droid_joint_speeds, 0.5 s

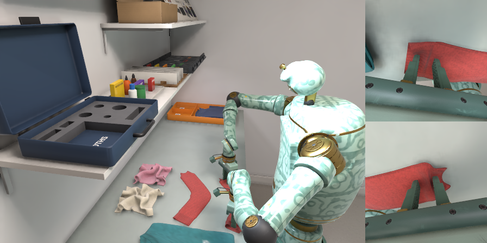R joints 98 28 -126 118 91 -69 79, 364 -121 814, 0 0 -100, 58 -82 0, 27. L joints 60 47 -87 130 88 -106 99, 312 169 815, -1 0 -100, -31 -95 0, 27. Torso joints 316. Base. Camera 348 1017 1606, 20 -90 -38, -98 -22 0

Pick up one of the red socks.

[-0.01, -0.02, 0.00, 0.00, 0.00, 0.00, 0.02, 0.83, 0.01, -0.05, -0.02, 0.01, -0.01, -0.04, 0.07, 0.84, 0.000, 0.000, 0.000, 0.000]
